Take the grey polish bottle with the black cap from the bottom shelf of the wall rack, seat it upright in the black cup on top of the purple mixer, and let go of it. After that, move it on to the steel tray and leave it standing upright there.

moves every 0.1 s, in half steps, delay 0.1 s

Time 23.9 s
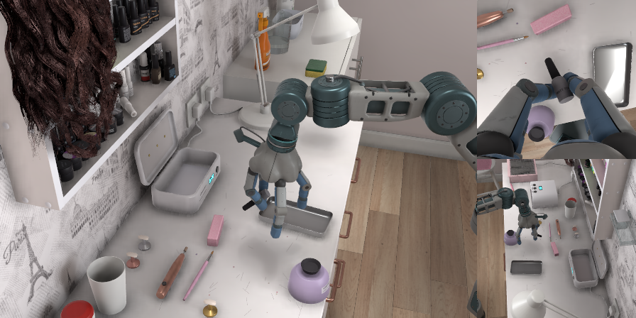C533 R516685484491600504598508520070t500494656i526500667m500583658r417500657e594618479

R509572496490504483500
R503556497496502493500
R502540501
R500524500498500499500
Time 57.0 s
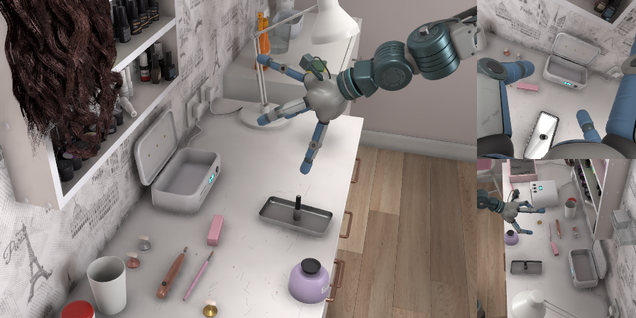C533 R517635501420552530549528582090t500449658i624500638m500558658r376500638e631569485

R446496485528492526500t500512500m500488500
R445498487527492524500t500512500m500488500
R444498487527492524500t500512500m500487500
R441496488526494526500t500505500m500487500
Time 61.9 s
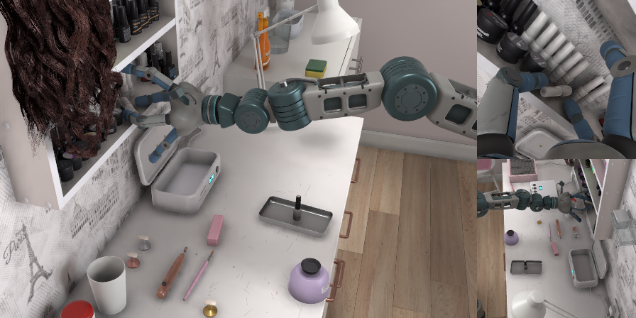C533 R445632505405513528528500596041t500470658i589500658m500530658r376500638e577608479

hold
hold
R502500501
R505500504499506502500
R507498504501510502500
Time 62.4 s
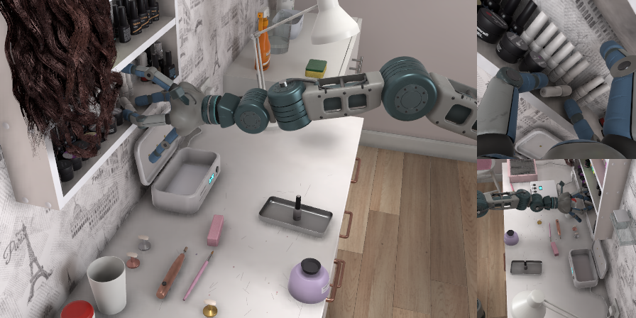C533 R446632506405512530530500595041t500470658i589500658m500530658r376500638e577608478

R508500502502512501500
R510498503502512501500
R512500501499512502500
R512500501499512502500
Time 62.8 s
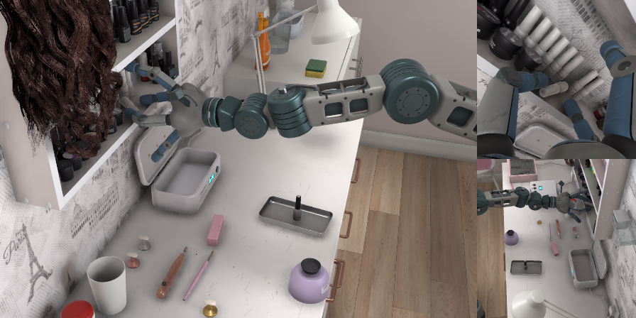C533 R448632506408511538538500592041t500470658i589500658m500530658r376500638e577607474

R510500501502512501500
R510500501502512501500
R510500501499514502500
R510498501499514502500
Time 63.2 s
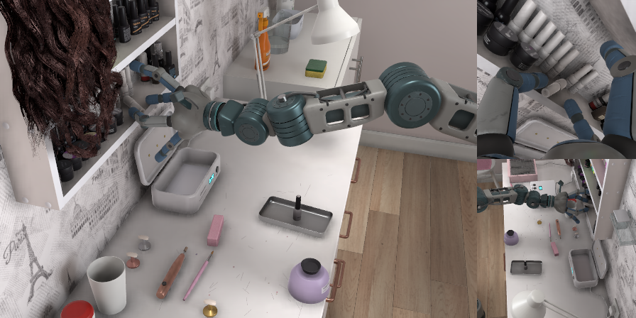C533 R451632507412510546546500589041t500470658i589500658m500530658r376500638e576608470

R510498503502512501500
R510500503502512501500
R509502505499512502500
R508502500499510502500
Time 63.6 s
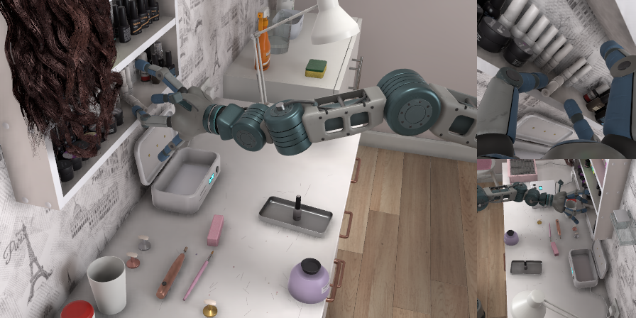C533 R452632507416509554554500584041t500470658i589500658m500530658r376500638e574609466

R506500502502508501500
hold
R501498498500500500500
hold
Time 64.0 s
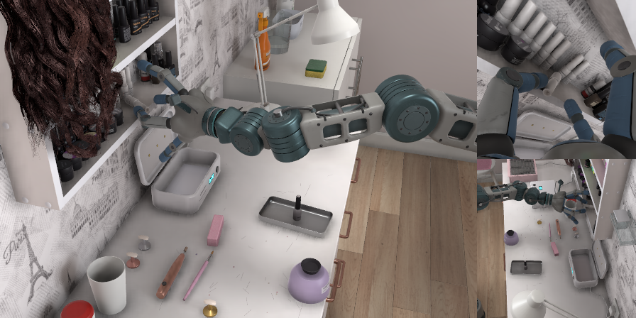C533 R453632507418508556556500583041t500470658i589500658m500530658r376500638e574610465

hold
hold
R500500500
R498500499501502502500
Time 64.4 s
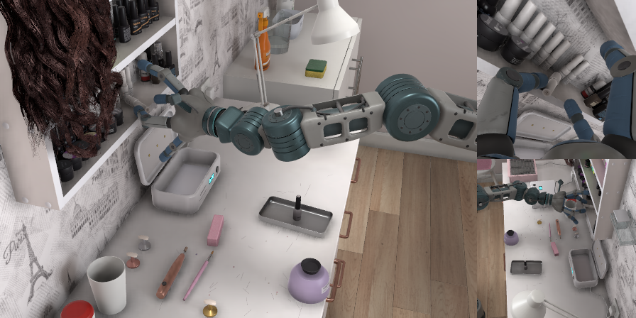C533 R453632508418508556556500583041t500470658i589500658m500530658r376500638e574610465

R493502494505506505500
R489504487506510508500
R488504482508512510500
R493504488508512510500
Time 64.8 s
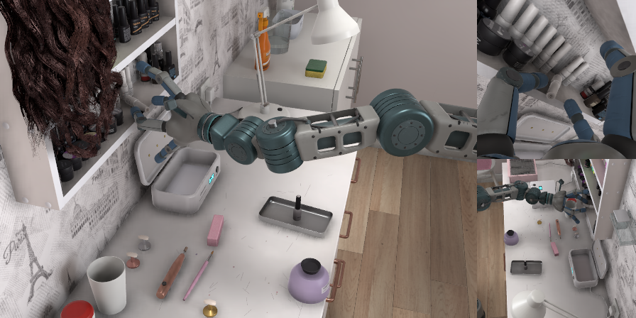C533 R451632506421502561561500579041t500470658i589500658m500530658r376500638e570619458

R498502493
hold
hold
hold
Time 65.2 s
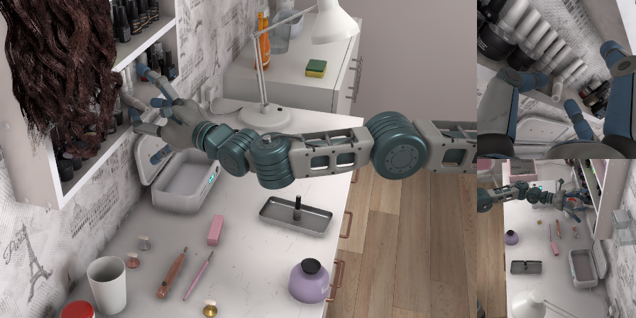C533 R451632505423499564564500577041t500470658i589500658m500530658r376500638e568624455

Rt500506500i535500480m500494500
hold
Rt500506500m500494500
Rt500506500m500494500
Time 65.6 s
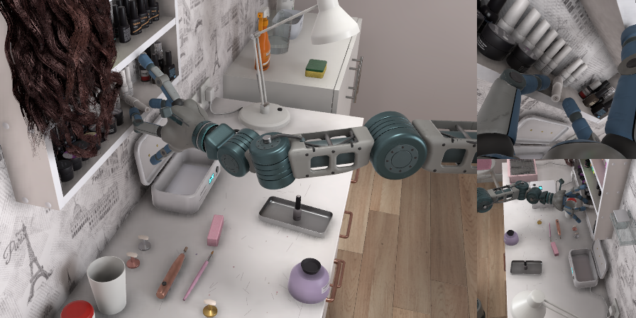C533 R451632505423499564564500577030t500476658i620500641m500525658r376500638e568624455

Rt500506500m500494500
Rt500506500i501500499m500494500
Rt500506500m500494500
Rt500506500m500494500
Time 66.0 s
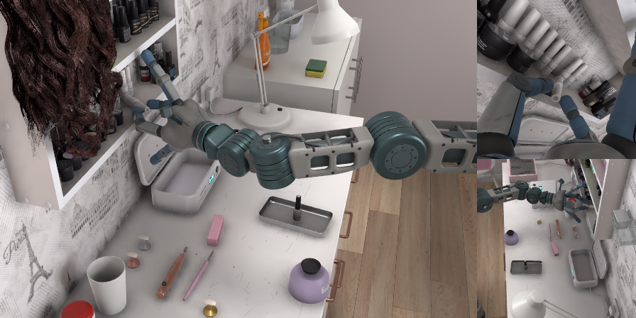C533 R451633505423499564564500577017t500483658i624500638m500518658r376500638e568624455

Rt500506499m500494499
Rt500506499m500494499
Rt500503498i500500501m500495497
Rt500505497i497500503m500491495r503500502
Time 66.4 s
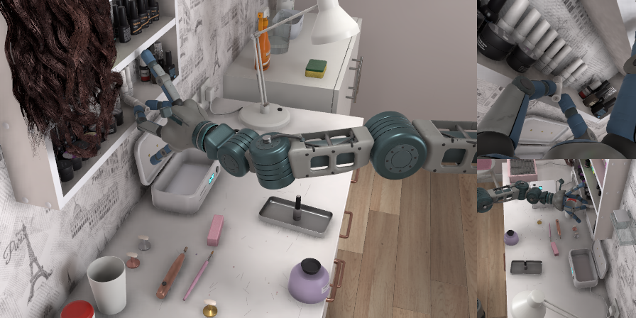C533 R451632505423499564564500577010t500487658i624500638m500516659r376500638e568624455

Ri493500506m500490495r506500506
Rt500506497r507500506
Ri493500505r507500505
Ri493500505r507500505
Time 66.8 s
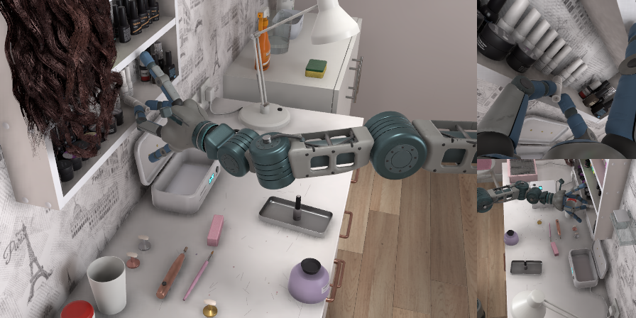C533 R451632505423499564564500577009t500487657i617500644m500515658r383500644e568624455

Ri493500505r507500505
R502498499t500505498i493500505r507500505
R505492495i493500505r507500505
R510486492i493500504r507500504
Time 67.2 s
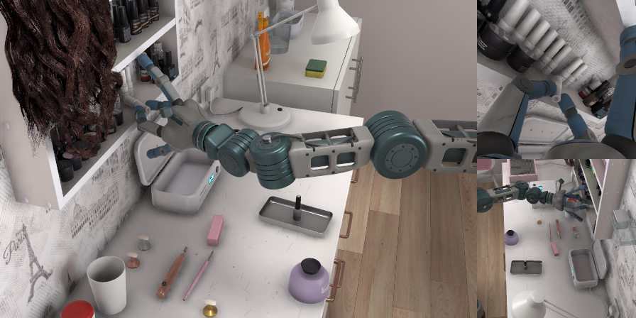C533 R451632504423499564564500577009t500487658i609500649m500515658r391500650e568623456

R516484488i493500504
R524486482
R538490467r503500502
R553492457
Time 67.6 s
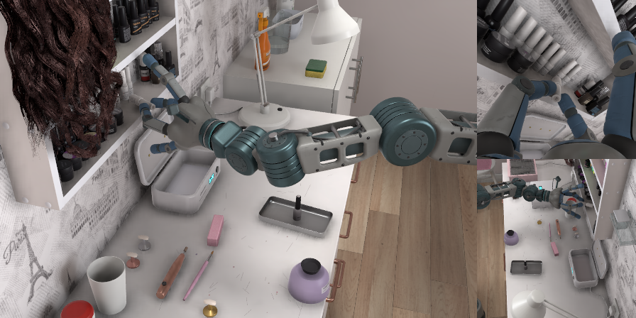C533 R457629500423499564564500577009t500487658i603500653m500515658r396500653e572614455

R564494449
R564496449499500498500e542458484
R554496455491494487500
R547498465483490479500
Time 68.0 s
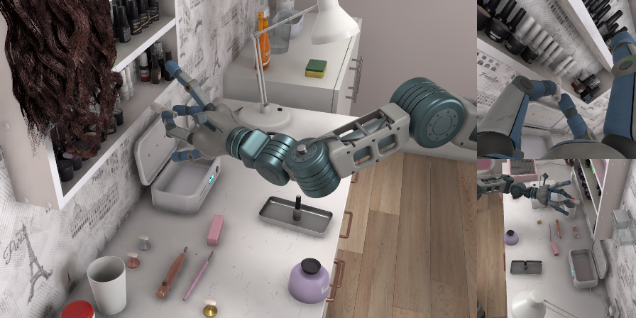C533 R470628489421503561561500579009t500487658i603500653m500515658r398500654e582603453

R544504477478490473500
R538512483479488469500
R534518489479488469500
R531518494479488469500
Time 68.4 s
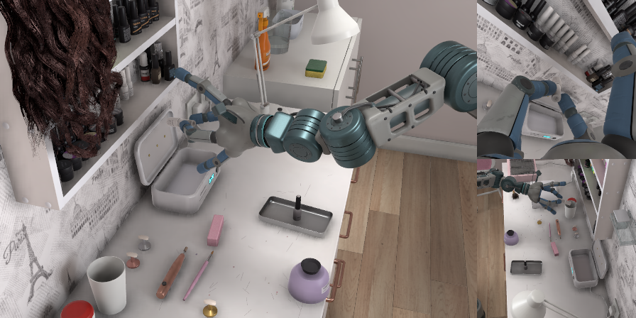C533 R479631485419528552554500584009t500487658i603500653m500515658r398500654e593589459

R526518495480486468500
R526518497482486468500
R525520501482488468500
R520518501482488468500
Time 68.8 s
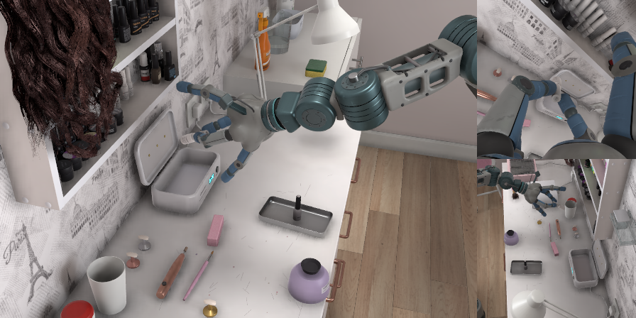C533 R484636484425553539546499589009t500487658i603500653m500515658r398500654e599582466

R518518501484486469500
R518518503484486469500
R518520503486488467500
R518520503486488467500
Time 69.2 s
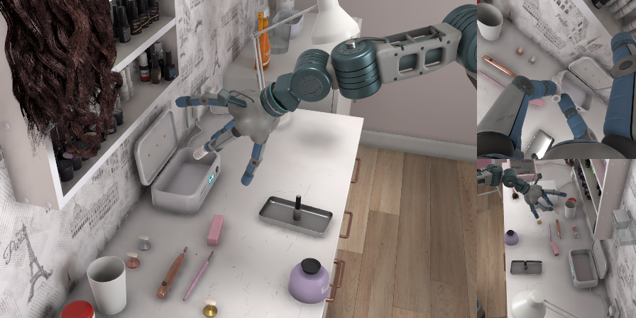C533 R489641484437573526537499593009t500487658i603500653m500515658r398500654e599581472

R516520500486488467500
R515518504488486468500
R514520504490484468500
R513522506490484468500
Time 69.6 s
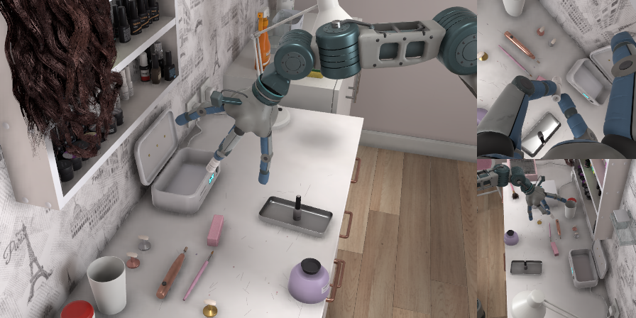C533 R493646484455588513527499596009t500487658i603500653m500515658r398500654e594584475

R514522504492482469500
R515520504494478469500
R514520504495476472500
R513522506497474474500
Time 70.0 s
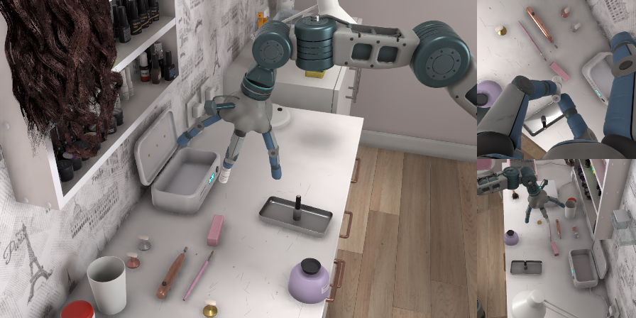C533 R496651484475597503511499599009t500487658i603500653m500515658r398500654e584592477

R514524504498470479500
R515524504498468483500
R515522504501468488500
R514524504501466490500
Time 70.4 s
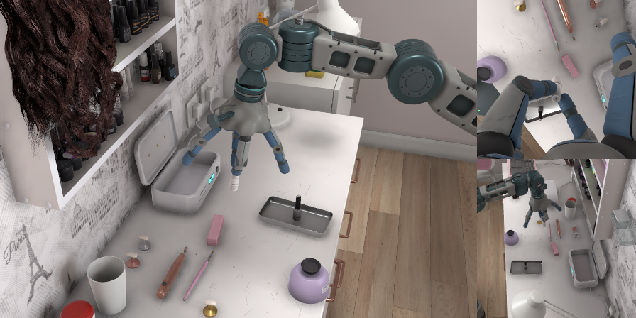C533 R500656485488599499487499599009t500487658i603500653m500515658r398500654e578601479

R514526502500464494500
R514528502499464496500m500490495r499500499
R514526504501464498500
R512526503501464498500e501528525
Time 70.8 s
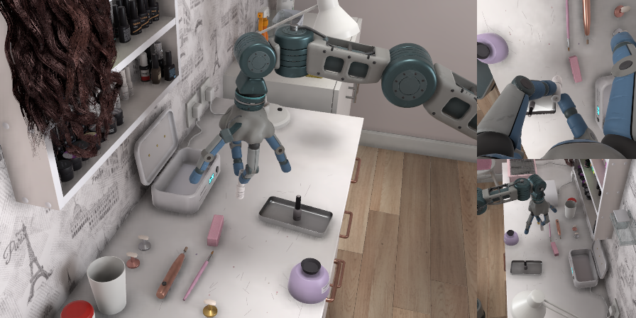C533 R502661486492600497460499592009t500487658i603500653m500515658r397500653e578603482

R510528501501464496500e500530516
R508530502501464496500e497524512
R508530502501464496500
R510532503501464498500
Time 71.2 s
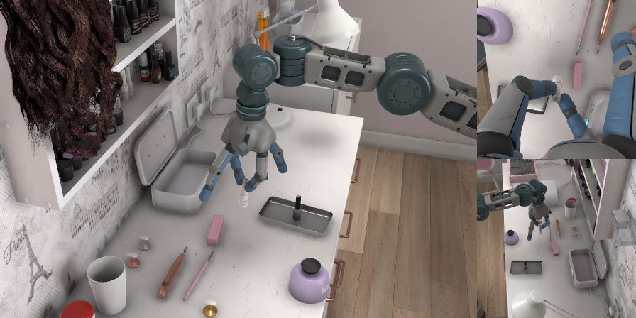C533 R504668486496600497436500577009t500487658i603500653m500515658r397500653e577610485

R508532500501462498500
R506532502502462499500
R502536501503464497500
R502540501503464497500
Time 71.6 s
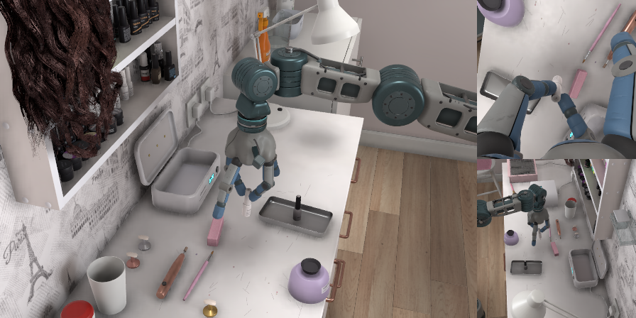C533 R505675487498600498417500556009t500487658i603500653m500515658r397500653e576617487

R502540499502464499500
R504544501502464499500
R502548501502466499500
R500548500502472499500
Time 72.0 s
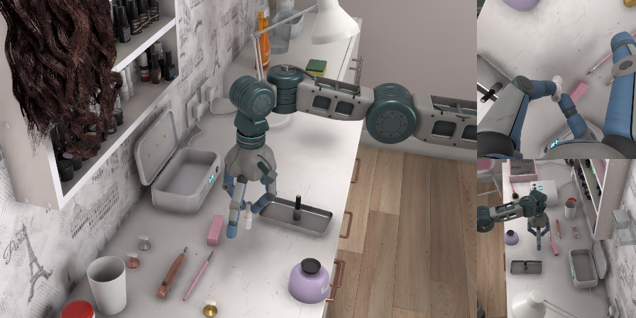C533 R506685487500600499405500531009t500487658i603500653m500515658r397500653e574628487

R500540500502484501500
R500528500502494501500
R500514500
hold
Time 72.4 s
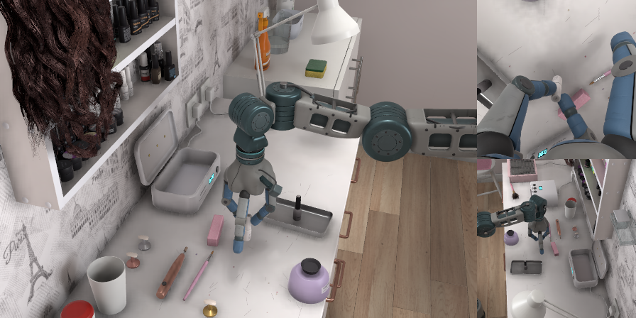C533 R506691487500600501403500524009t500487658i603500653m500515658r397500653e574636486

hold
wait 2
R500502500498500499500
R500508500499500498500
R500510500497500495500
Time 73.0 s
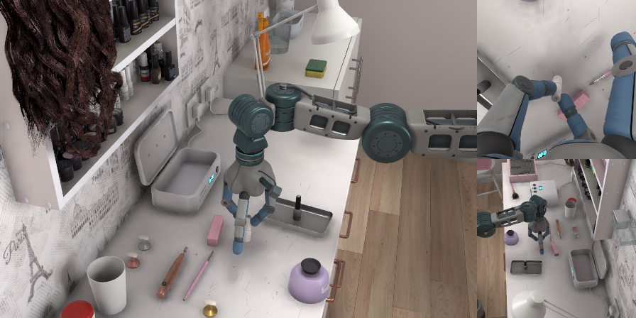C533 R506692487500600500403500524009t500487658i603500653m500515658r397500653e574636486

R501510498497500495500
R500510500499500496500
R500510500499500498500
R498510499499500498500
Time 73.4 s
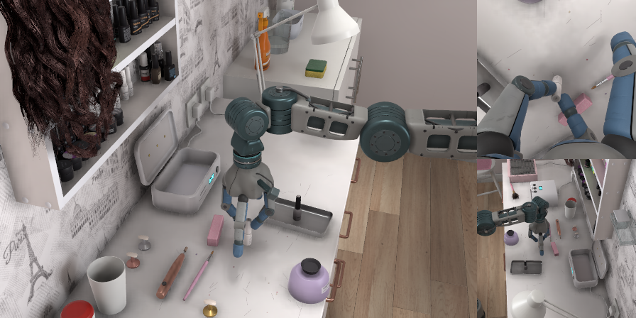C533 R506695486504600498403504524009t500487658i603500653m500515658r397500653e572634484

R499510502
R500510500
R500506500500500500500
R500506500
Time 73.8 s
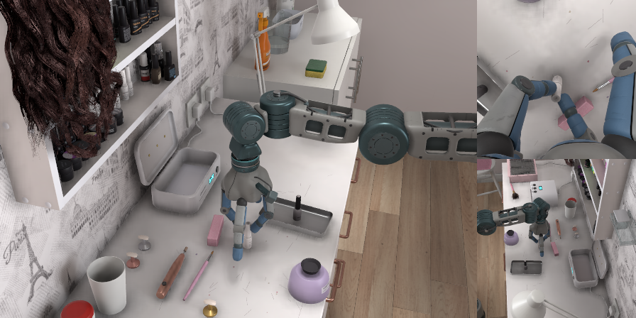C533 R506697486505600498403505524009t500487658i603500653m500515658r397500653e572636484

R500506500
R500504500
R499504502
hold
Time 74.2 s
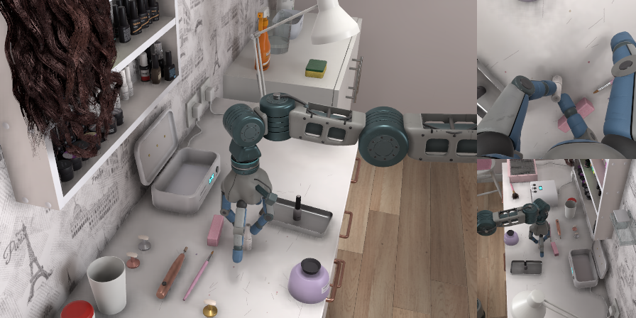C533 R506698486505600498403505524009t500487658i603500653m500515658r397500653e572637483

R500500500
hold
hold
hold
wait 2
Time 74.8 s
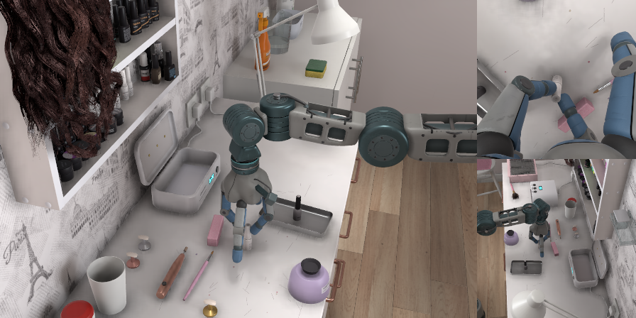C533 R505698486505600498403505524009t500487658i603500653m500515658r397500653e572636483

Rm500490495r501500500
Rt500498501i499500501m500497499r502500501
Rt500479506i496500502m500521506r504500502
Rt500448507i493500503m500549507r506500503
Rt500433502i492500504m500573501r507500504
Rt500449497m500559496r506500503
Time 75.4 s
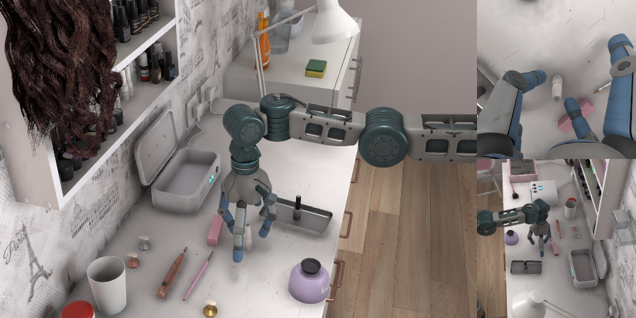C533 R505698486505600498403506524093t500442666i597500656m500554665r402500656e572637483

Rt500471494m500540492
Rt500483494m500518494
Ri499500500
Rt500496498i497500500m500501499r503500500
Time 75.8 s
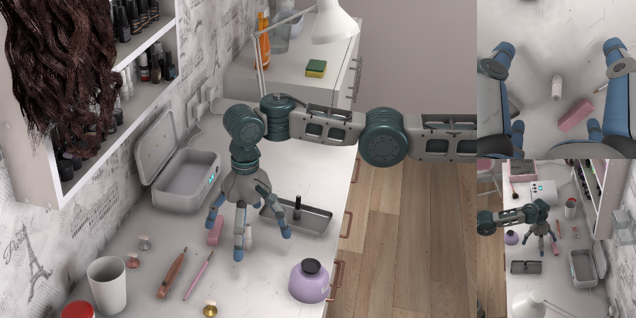C533 R505698486505600498403505524160t500408658i594500658m500592658r406500657e572637483

R502488501t500510499i488500500m500489500r513500500
R502470501r512500500
R502462501499508502500t500510499i489500499m500489499r511500499
R500466500498518506500t500511499i490500499m500490499r510500499
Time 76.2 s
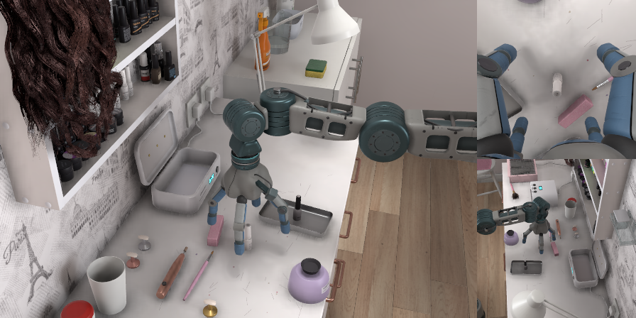C533 R506693486504600498404505526144t500418658i582500658m500582658r418500658e572632485

R502472501498526508500t500512500i489500500m500490500r511500500
R504474501496530507500t500512500i488500500m500489500r512500500
R502478501495534505500t500513500i488500500m500488500r513500500
R502482501493536502500t500512500i488500500m500489500r512500500
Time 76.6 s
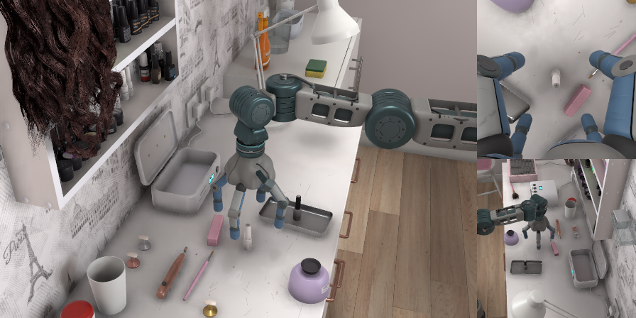C533 R506687486498600495412501547118t500433657i569500658m500570658r431500657e576627489

R504482501491534502500t500512500i488500500m500489500r512500500
R506482502491534504500t500512500i488500500m500489500r512500500
R508484502493534504500t500512500i488500500m500489500r512500500
R510486501493534502500t500512500i488500500m500488500r512500500
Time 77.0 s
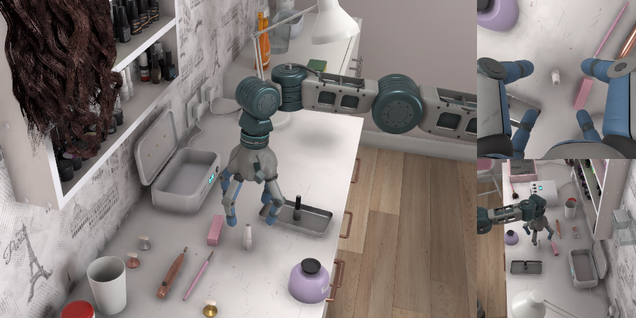C533 R507683486494599491427502569090t500448657i556500658m500557658r445500657e579621493

R510488501491536504500t500512500i488500500m500488500r512500500
R510490501490536506500t500512500i488500500m500488500r512500500e527496522
R514492504490534506500t500512500i488500500m500487500r512500500
R514494502488530507500t500512500i487500500m500487500r512500500
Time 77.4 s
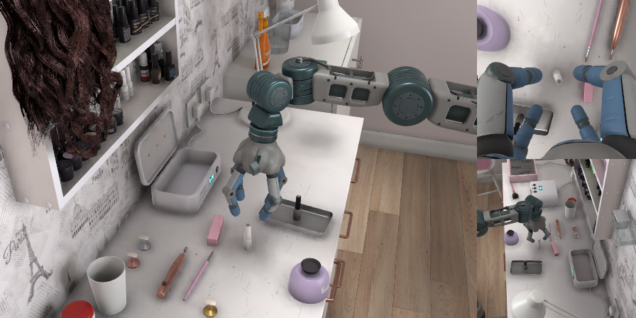C533 R509681487488598487448505585062t500463657i542500658m500544658r458500658e586620497

R516494500485530510500t500505500i487500500m500487500r512500500
R518494501484532512500t500505500i493500500m500488500r507500500
R516496500487532511500t500503500i494500500m500494500r505500500
R515498500487530511500t500502500i497500499m500497499r502500499
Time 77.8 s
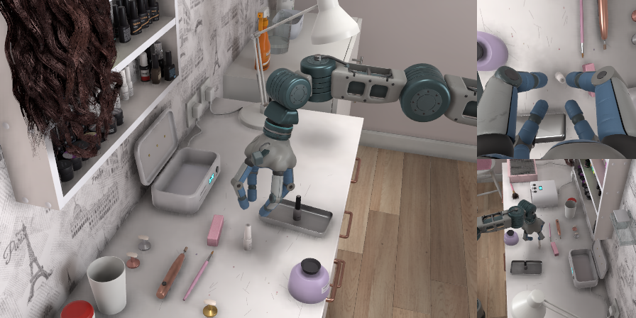C533 R512680487476595481469511595040t500470657i531500658m500530658r469500658e597621501

R516500500486530513500t500506498i489500497m500491497r510500497
R518500501486530513500t500501499i498500499m500497499r502500499e560526508
R517500498486530515500t500505498i493500497m500492497r507500497e560522502
R515504498486530515500t500498501i503500501m500503501r498500501e564508495
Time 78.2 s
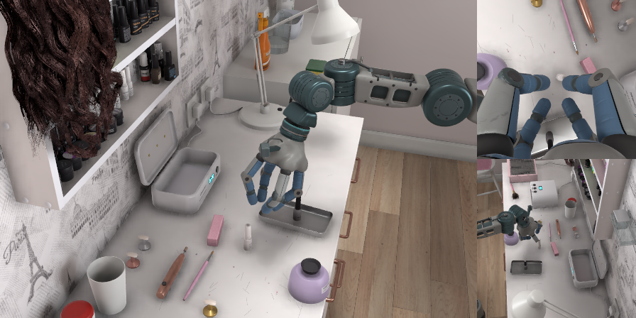C533 R515680486462590478490520598032t500474656i525500656m500525656r474500656e609625503

R518504501485528517500e567508491
R518502501484524521500i504500502r497500502e571514490
R518504501485522523500e572510487
R519502499485522523500e574510479
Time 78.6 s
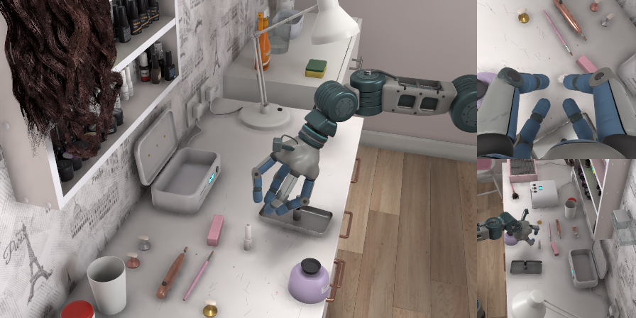C533 R518680487445581477506530595036t500472657i528500657m500528657r472500657e625627500

R519506497485522523500e569520473
R517506498485524525500
R517510498487522525500
R515510498487522525500
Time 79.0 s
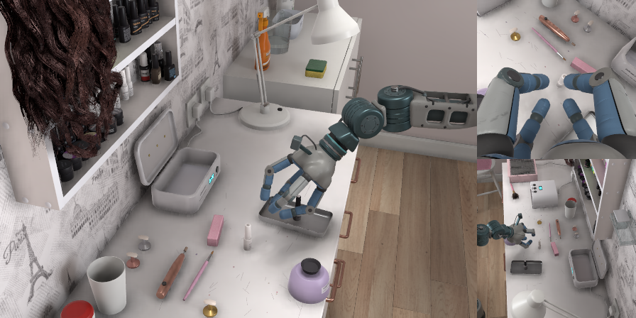C533 R522681486428567480515543589037t500472657i528500657m500528657r472500657e639632494

R502510499488518522500e531490471
R496510499492512514500
R508508502495508509500e491402504
R516506500497508510500e491394504
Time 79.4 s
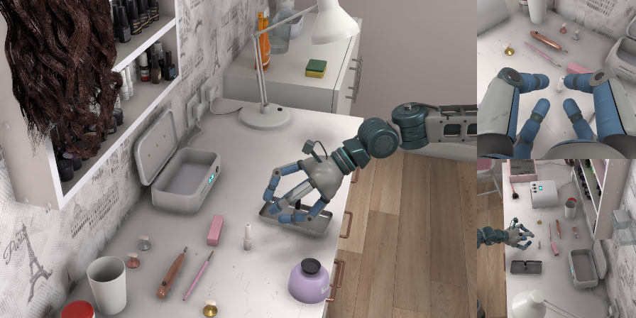C533 R522683486419557484519551584037t500472657i528500657m500528657r472500657e643626490

R516504500497508510500e499440498
R511512499495510511500e507490489
R504516499491516518500e504504485
R503522497489520524500e495508482
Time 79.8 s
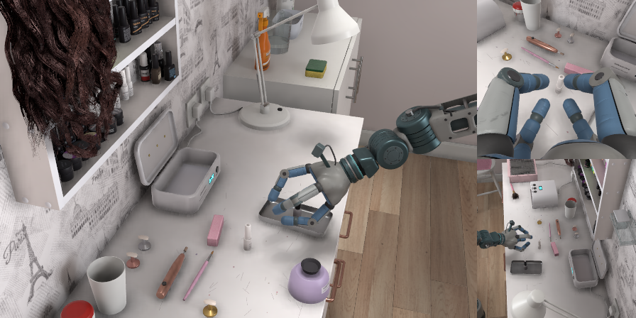C533 R524684486412547489520556580037t500472657i528500657m500528657r472500657e643618488

R502526499491520526500e490512483
R501526498490520528500e482522483
R497528497490520528500e479536478
R493530496493518527500e473544476
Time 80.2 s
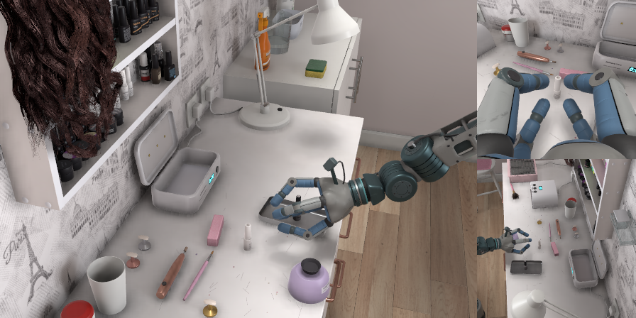C533 R524690486404528500519566572037t500472657i528500657m500528657r472500657e640623485

R490532497495512517500e473540484
R487534501498506508500e472534495
R487532503
R489522501
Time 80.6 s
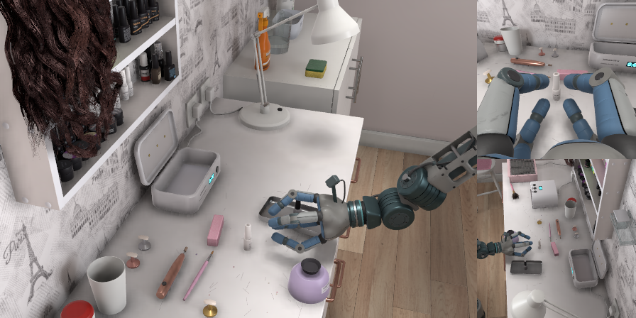C533 R521697486402520504517570570037t500472657i528500657m500528657r472500657e634631483

R494510500e489508501
R499504502
hold
hold
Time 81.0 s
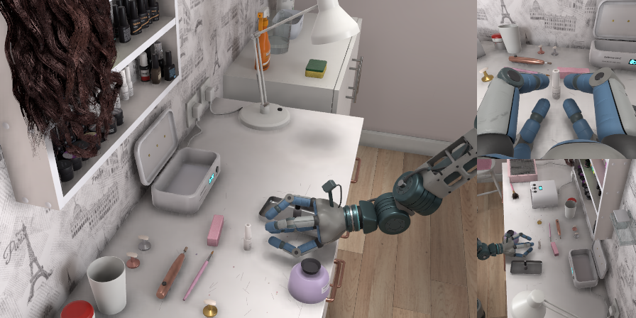C533 R521698486402520505517570570037t500472657i528500657m500528657r472500657e633632483

R488502499t500496500i503500500m500503500r496500500
R475506499
R468508502502500501500i503500500r497500500
R470508502
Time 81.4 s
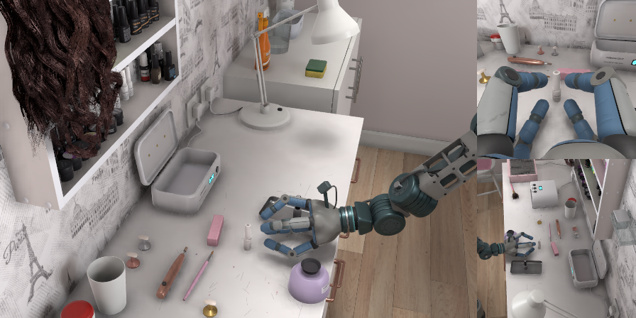C533 R516699486402520505517569570043t500469657i530500657m500530657r469500657e630635484

R473504501
R475502499
R479500502
R481502501
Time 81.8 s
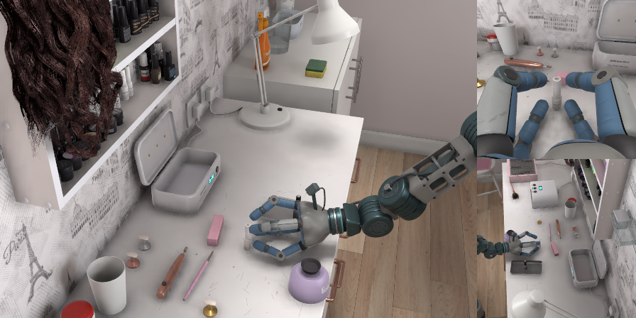C533 R510700486402520505517569570043t500468657i531500657m500531657r469500657e627638485

R483500502499500502500
R485500502
R491500502
hold
